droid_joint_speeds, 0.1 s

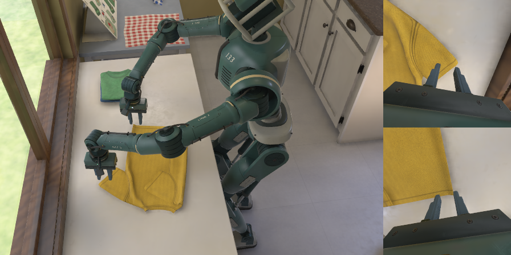R joints 81 11 -106 72 -94 71 -25, 503 -29 802, 0 -1 -100, 100 -4 0, 31. L joints 80 31 -103 54 94 -70 111, 592 277 808, 1 0 -100, 100 -4 1, 33. Torso joints 389. Base. Camera 255 1209 2053, 0 -69 -72, -100 0 0

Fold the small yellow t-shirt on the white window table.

[-0.08, -0.04, -0.03, -0.07, -0.04, -0.07, 0.00, 0.72, -0.09, -0.02, 0.01, -0.07, -0.02, 0.07, -0.03, 0.70, 0.000, 0.000, 0.000, 0.00]
